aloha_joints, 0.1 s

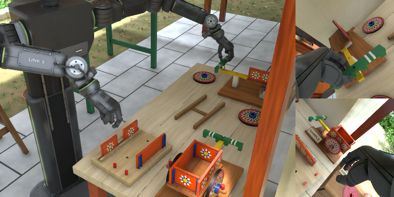R joints 116 40 -120 110 74 -45 54, 542 -100 251, 0 0 -100, 91 42 0, 19, tips 13 23 105, 20 55 106, 6 55 106, -8 34 55, -18 33 50. L joints 80 96 -101 65 118 -37 -28, 379 708 141, 0 -1 -100, -96 -27 0, 13, tips 12 -26 105, 20 -51 106, 5 -52 105, -8 -35 51, -18 -34 46. Torso joints 790. Base. Camera 1243 -571 872, -63 56 -54, 67 74 0
[1.398, 1.678, -1.770, 1.131, 2.064, -0.650, -0.493, 0.16, 0.012, -0.026, 0.105, 0.020, -0.051, 0.106, 0.005, -0.052, 0.105, -0.008, -0.035, 0.051, -0.018, -0.034, 0.046, 2.027, 0.694, -2.094, 1.912, 1.300, -0.793, 0.941, 0.24, 0.013, 0.023, 0.105, 0.020, 0.055, 0.106, 0.006, 0.055, 0.106, -0.008, 0.034, 0.055, -0.018, 0.033, 0.050, 0.790, 0.000, 0.000, 0.000]

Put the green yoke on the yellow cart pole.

[1.385, 1.611, -1.822, 1.004, 2.210, -0.634, -0.632, 0.00, 0.013, -0.031, 0.103, 0.020, -0.048, 0.105, 0.005, -0.050, 0.104, -0.008, -0.035, 0.051, -0.017, -0.034, 0.046, 2.027, 0.695, -2.094, 1.913, 1.301, -0.793, 0.941, 0.24, 0.013, 0.023, 0.105, 0.020, 0.055, 0.106, 0.006, 0.055, 0.106, -0.008, 0.034, 0.055, -0.018, 0.032, 0.049, 0.790, 0.000, 0.000, 0.000]
